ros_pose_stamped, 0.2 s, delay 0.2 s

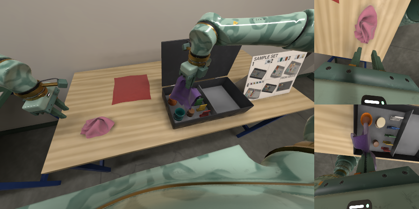R 420 -239 266, 0 -1 -100, 34 -94 1, 4. L 440 316 220, 0 0 -100, -100 3 0, 30. Base. Head -14 55. Camera 122 -17 605, 56 -14 -82, -24 -97 0
right_pose: {position: {x: 0.4198, y: -0.2389, z: 0.2664}, orientation: {x: 0.985, y: 0.174, z: -0.002, w: 0.006}}
right_gripper: {position: 0.0035}
left_pose: {position: {x: 0.4404, y: 0.3160, z: 0.2200}, orientation: {x: 0.698, y: -0.716, z: 0.000, w: 0.000}}
left_gripper: {position: 0.0298}
base: {forward: 0.0000, left: 0.0000, turn_left: 0.000}
head: {pan: -0.242, tilt: 0.961}

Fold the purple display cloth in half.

right_pose: {position: {x: 0.4136, y: -0.1833, z: 0.2542}, orientation: {x: 0.997, y: 0.077, z: -0.002, w: 0.004}}
right_gripper: {position: 0.0000}
left_pose: {position: {x: 0.4403, y: 0.3160, z: 0.2200}, orientation: {x: 0.698, y: -0.716, z: 0.001, w: 0.000}}
base: {forward: 0.0002, left: 0.0000, turn_left: 0.000}
